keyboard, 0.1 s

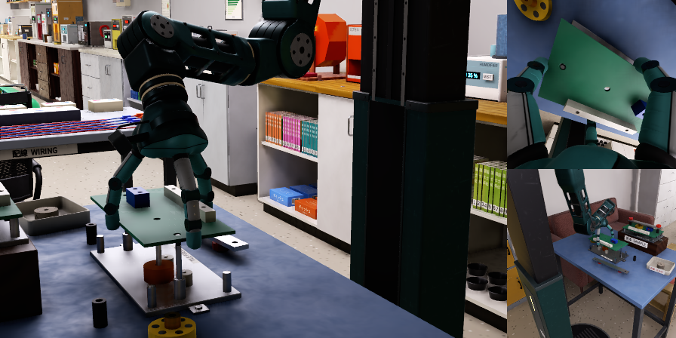R -111 267 902, -1 100 1, -46 -1 89, 137, tips 0 -77 154, 67 39 153, -65 38 153. Base. Camera 1202, 0 21 98, 100 1 0

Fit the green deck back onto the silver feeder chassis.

> f2 x15
